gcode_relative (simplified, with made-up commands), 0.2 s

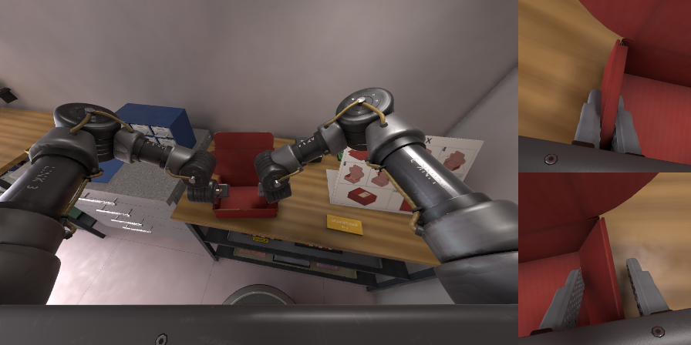R 530 -56 42, 56 -3 -83, 1 -100 5, 45. L 523 162 36, 55 0 -84, 1 -100 0, 9. Base. Head 0 50. Camera 127 0 628, 64 0 -77, 0 -100 0

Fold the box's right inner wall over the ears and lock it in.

T1 G91 G1 X0.6 Y-1.3 Z1.6 A1.5 B0.3 C0.1 S38.3
T2 G91 G1 X0.0 Y0.0 Z0.0 A0.0 B0.0 C0.0 S6.2
